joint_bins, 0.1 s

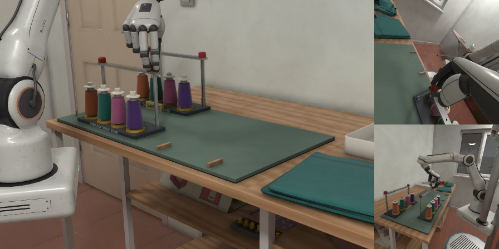R joints -50 25 75 -77 151 95, 422 325 222, 1 0 -100, -33 -95 0, 17, tips 21 47 177, 34 86 179, 9 84 178, -15 61 79, -31 60 72. Torso joints 424. Base. Camera 281 -1173 466, 15 95 -28, 99 -17 -3

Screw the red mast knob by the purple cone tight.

129 129 127 126 132 128 3 128 128 128 128 128 128 128 128 128 128 128 128 128 128 128 128 128 128 128
